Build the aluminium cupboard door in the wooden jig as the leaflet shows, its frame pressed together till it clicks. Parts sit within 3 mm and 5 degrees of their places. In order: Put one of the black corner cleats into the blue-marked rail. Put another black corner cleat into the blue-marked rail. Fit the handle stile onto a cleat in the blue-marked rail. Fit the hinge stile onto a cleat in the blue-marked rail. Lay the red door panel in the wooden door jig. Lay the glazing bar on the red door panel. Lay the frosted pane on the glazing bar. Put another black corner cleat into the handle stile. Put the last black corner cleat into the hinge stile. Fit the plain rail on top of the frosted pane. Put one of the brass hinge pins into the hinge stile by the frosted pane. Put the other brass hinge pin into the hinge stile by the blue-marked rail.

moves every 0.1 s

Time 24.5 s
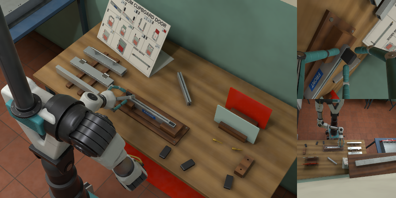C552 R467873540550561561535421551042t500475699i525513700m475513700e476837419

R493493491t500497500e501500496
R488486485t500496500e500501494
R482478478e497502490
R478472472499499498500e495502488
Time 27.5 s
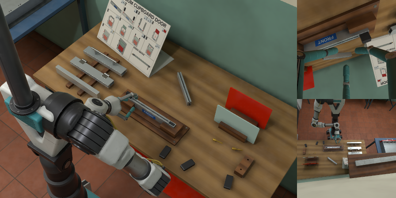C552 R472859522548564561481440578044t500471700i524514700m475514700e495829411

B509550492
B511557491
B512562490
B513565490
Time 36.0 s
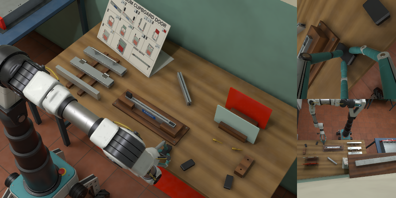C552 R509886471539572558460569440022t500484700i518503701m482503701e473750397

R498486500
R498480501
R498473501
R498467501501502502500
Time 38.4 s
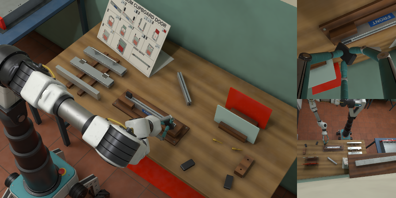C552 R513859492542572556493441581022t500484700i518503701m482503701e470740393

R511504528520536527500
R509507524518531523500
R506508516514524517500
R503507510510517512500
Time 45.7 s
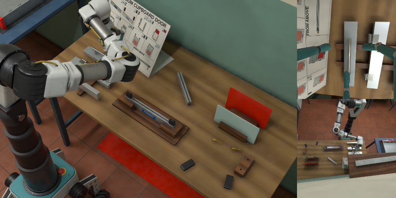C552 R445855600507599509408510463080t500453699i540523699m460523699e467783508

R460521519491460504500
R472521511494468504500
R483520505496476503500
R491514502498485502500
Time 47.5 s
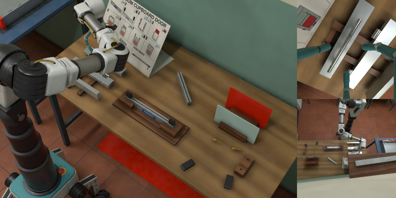C552 R432864606500600500438500421080t500453699i540523699m460523699e458783518

R502502501
R502512501
R501523500
R500534500
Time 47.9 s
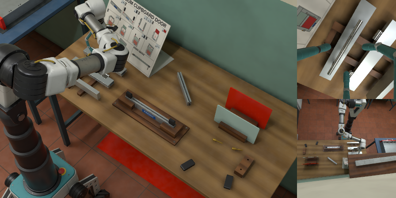C552 R433867607500600500438499421080t500453699i540523699m460523699e458784519

R500539500501500499500e490514500
R499538500
R499533499
R498525500
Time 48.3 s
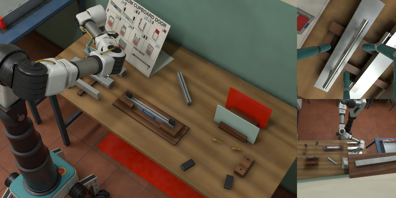C552 R433878607500600500438500421080t500453699i540523699m460523699e454788519

R499518499
hold
hold
hold
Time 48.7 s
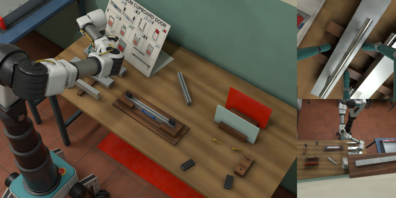C552 R433884606500600500438500421080t500453699i540523699m460523699e453790519

R499500500
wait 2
Rt500503500i498498500m502499500
Rt500508500i493496500m507496500
Rt500512500i490494500m510494500
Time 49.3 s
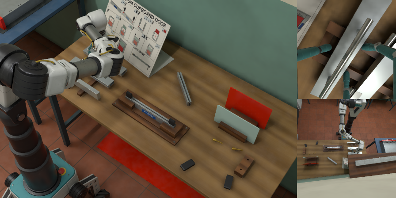C552 R433884607500600500438501421074t500457699i538522699m462522699e453790519

Rt500512500i490494500m510494500
Rt500512500i490494500m510494500
Rt500499500i490493500m499500500
Rt500511497i489492497m511492497
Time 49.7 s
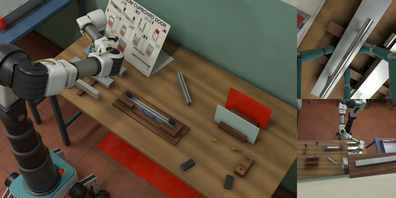C552 R433884607500600501438501421056t500464700i528518700m471518700e453790519

Rt500532490i467478486m535477486
Rt500552479i450467471m555466470
Rt500556476i452463469m550463469
Rt500553478i462466473m537467474
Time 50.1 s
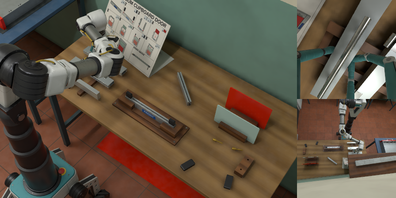C552 R433884607500600501438501421032t500465699i505515693m496515692e453790519

Ri465467475m534468476
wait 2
R499495500
R499491500
R499485500
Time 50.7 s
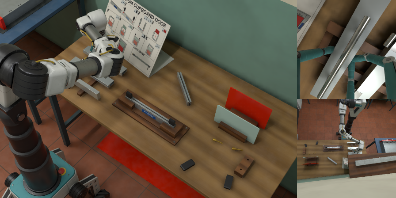C552 R433883607500600500438501421031t500465699i504515693m497515692e453790519

R499478500
R499469500
R501460499501499499500
R512451496506491495500i466467475m533467476
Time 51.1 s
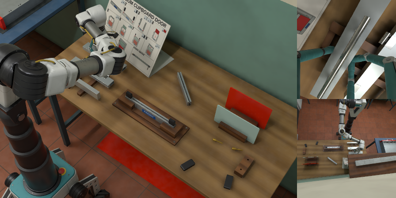C552 R433876607501600501438501421032t500465699i504515693m497515692e456787518

R526444491513483490500
R544445483517476485500
R555450475519473482500
R563457467518473480500
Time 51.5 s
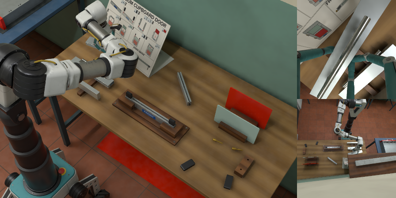C552 R445860604512598517457520412032t500465699i504515693m497515693e470781506

R565463461517474480500
R565467455515476479500
R563470451514477478500
R561472447513478477500
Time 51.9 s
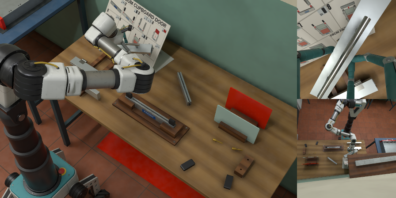C552 R466849592526589538488542410032t500465699i504515693m497515693e484775482

R559473443512479476500
R557475439511481475500
R555476437511482475500
R552477434510483474500i467466475m532466476
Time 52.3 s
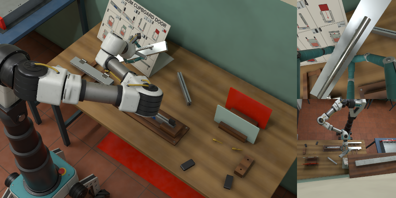C552 R483842577536577553515551415032t500465699i504515693m497515693e490770452

R550479432510484474500i466467475m533467476
R547480429509485473500
R544482427508486472500
R541483425508487471500
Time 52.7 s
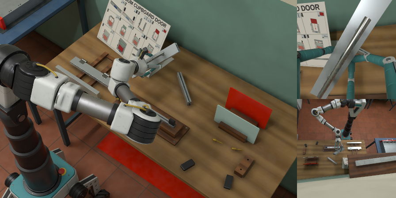C552 R501833554547557568546550426032t500465699i504516693m497516693e485763422

R538485423507487470500
R534488420507488469500
R530492418506489468500
R526498417506491466500
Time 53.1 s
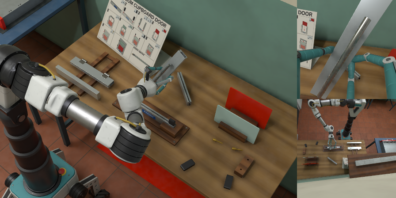C552 R512828534553538576566538435032t500465699i504515693m497515693e476752401

R523503418506492466500
R516510429506493467500
R509515443506494471500
R503518463505496477500
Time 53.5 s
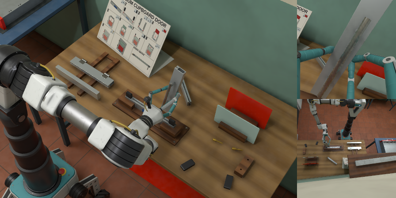C552 R520828509557514581580515442032t500465699i504515693m497515693e473748396

R500517478504498483500i466467475
R498511490
R498506496501500494500
R498501499
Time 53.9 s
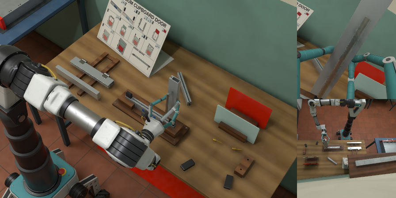C552 R520833502556501583583502444032t500465699i504515693m496515693e475753399

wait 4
R498498500
hold
R498497500
hold
hold
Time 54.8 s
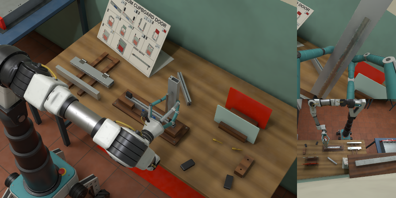C552 R520833502556500583583501444032t500465699i504515693m496515693e475754400

hold
R498499500498500501500
R498501500497501501500
R498503500
R498504500
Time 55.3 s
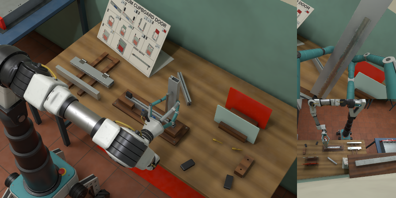C552 R520834502556502583583501444032t500465699i504515693m496515693e475753399

R498506500
R498509500
R498512500
R498516500
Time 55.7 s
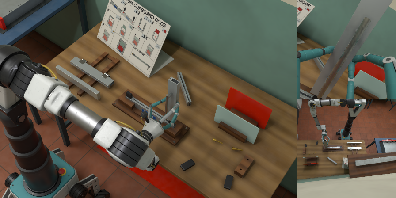C552 R520837502556503582582500443032t500465699i504515693m497515693e475755401

R499517499
R498518500
R498517500e505513512
R498515500e505512512
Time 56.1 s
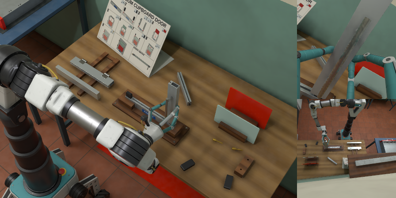C552 R520842502556503582583500443032t500465699i504515693m496515693e477759403

R499513500
R498514499
R498516499
R498517498
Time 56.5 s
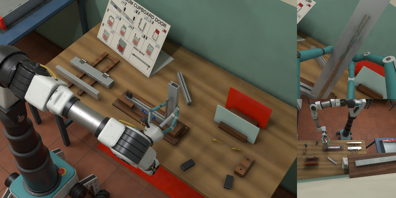C552 R520844502557501582582501443032t500465699i506515693m499515692e478762406

R498517499497500501500
R498516499
hold
hold
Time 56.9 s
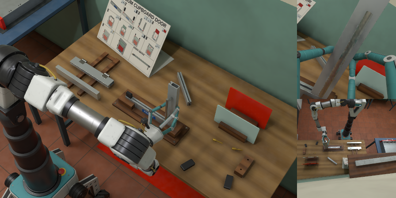C552 R520845502557500582582501443032t500464699i509515694m502515692e478763407

hold
R498506500498500500500
R498499500500500500500
R498496500
R498493501
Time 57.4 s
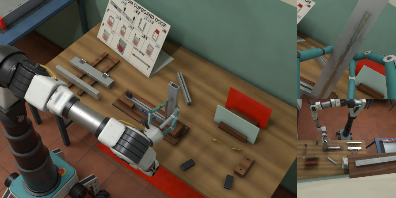C552 R520845502557500582582502443032t500464699i508515694m502515692e478763407

hold
hold
hold
hold
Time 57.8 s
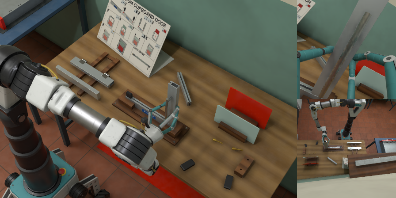C552 R520844502557500582582502443032t500464699i507515694m501515692e478762406

hold
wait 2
R499500500
R499503499
hold
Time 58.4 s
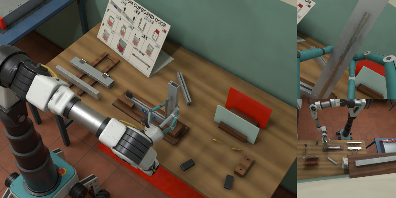C552 R520844502557500582582501443032t500464699i507515694m501515692e478762406

hold
R498500500
hold
hold
Rt500485500i527505506m470502508
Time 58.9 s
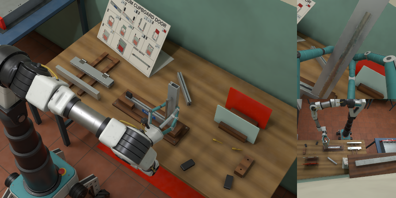C552 R520845502557500582582502443032t500465699i508515694m501515692e478763406

Rt500477499i532508506m466504508
Rt500474499i533508506m465504508
R498499501t500487500i530510501m464504503
Rt500507501i512505500m471508500
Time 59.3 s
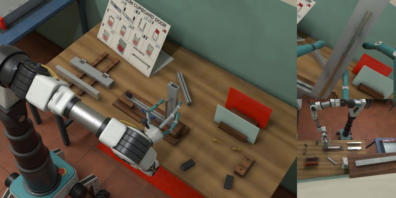C552 R520845502557500582582502443088t500440698i543523700m462519701e478763407

Rt500513501i502502499m489507498
Rt500511501i494499500m505505499
Ri495499500m511500500
Ri497499500m507499500
